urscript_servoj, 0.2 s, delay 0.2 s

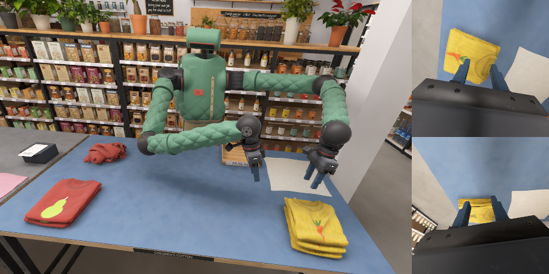R joints 67 13 -55 88 -117 100 -19, 859 101 210, 14 24 -96, -98 18 -10, 46. L joints 102 45 -107 83 105 -74 -66, 923 305 211, 7 -17 -98, -98 17 -10, 46. Torso joints 650. Base. Camera 1421 -214 711, -86 16 -49, 16 99 5
servoj([1.1717, 0.2284, -0.9561, 1.5320, -2.0419, 1.7421, -0.3388]) # right
rq_move(149) # right
servoj([1.7879, 0.7819, -1.8630, 1.4401, 1.8360, -1.2953, -1.1483]) # left
rq_move(149) # left
set_torso([0.650])
set_base([0.000, 0.000, 0.0000])

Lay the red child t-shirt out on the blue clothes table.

servoj([1.1671, 0.2415, -0.9484, 1.5458, -2.0364, 1.7413, -0.3402]) # right
servoj([1.7940, 0.7744, -1.8650, 1.4476, 1.8308, -1.2981, -1.1329]) # left
set_base([-0.005, -0.033, -0.0505])
